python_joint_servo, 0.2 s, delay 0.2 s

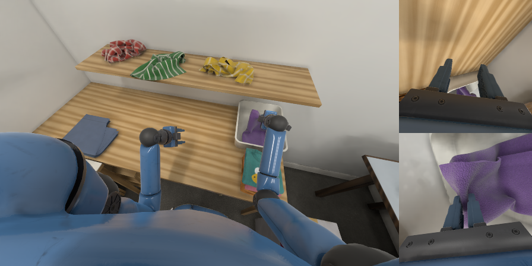R joints 0 20 101 0 -72 -90, 698 -215 929, 75 0 -66, -66 0 -75, 14. L joints 12 -7 139 24 -96 -82, 463 206 926, 60 -28 -75, 80 26 55, 50. Torso joints 610. Base. Camera 101 17 1525, 56 14 -82, 24 -97 0
right.servo_j([-0.001, 0.349, 1.761, -0.001, -1.262, -1.566])
right.gripper.move(0.014)
left.servo_j([0.215, -0.124, 2.419, 0.421, -1.670, -1.438])
left.gripper.move(0.050)
torso.move(0.610)
base.move(0.000, 0.000, 0.000)

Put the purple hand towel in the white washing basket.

right.servo_j([-0.002, 0.403, 1.618, -0.004, -1.208, -1.565])
right.gripper.move(0.010)
